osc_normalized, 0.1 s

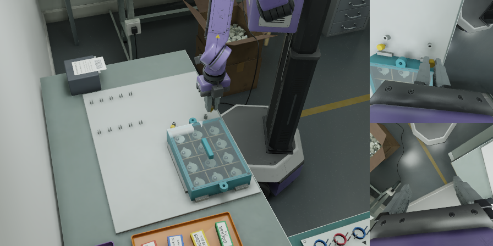R 330 -76 273, 0 0 -100, 0 100 0, 94. L 251 440 86, 0 0 -100, -93 -36 0, 13. Base. Camera 295 1407 1036, 3 -68 -73, -100 -5 1

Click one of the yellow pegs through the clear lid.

[0.000, 0.000, 0.000, 0.000, 0.000, 0.000, -1.00, 0.074, 0.062, 0.005, 0.000, 0.000, 0.000, 1.00, 0.000, 0.000, 0.000]
